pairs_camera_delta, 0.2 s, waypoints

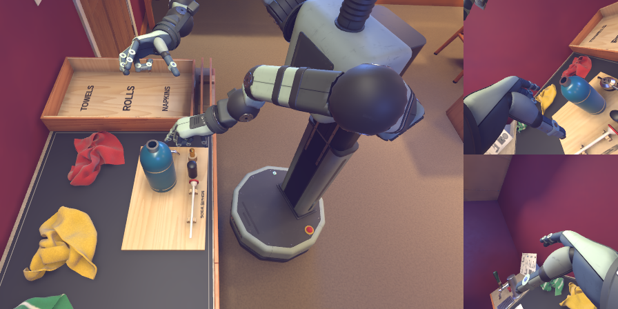R -163 -173 590, 26 89 -38, -87 5 -49, 81, tips 13 -11 103, 20 89 104, 5 90 105, -8 34 56. L -116 -31 731, -27 53 80, 96 11 26, 60, tips 13 11 103, 13 -88 104, 5 -37 62, -9 -34 56. Base. Camera 1701, 6 -55 -83

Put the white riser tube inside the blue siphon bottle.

R: position x=+0 y=+0 z=+0 rotation rx=+0.0 ry=-0.1 rz=+0.1 thumb thumb_x=+0 thumb_y=+0 thumb_z=+0 index index_x=+0 index_y=+0 index_z=+0 middle middle_x=+0 middle_y=+0 middle_z=+0 ring ring_x=+0 ring_y=+0 ring_z=+0 | L: position x=+9 y=-7 z=+2 rotation rx=-0.4 ry=+0.2 rz=+0.9 thumb thumb_x=+0 thumb_y=+0 thumb_z=+0 index index_x=+0 index_y=-1 index_z=+0 middle middle_x=+0 middle_y=+0 middle_z=+0 ring ring_x=+0 ring_y=+0 ring_z=+1 | base forward=+0 left=+0 turn_left=+0.0
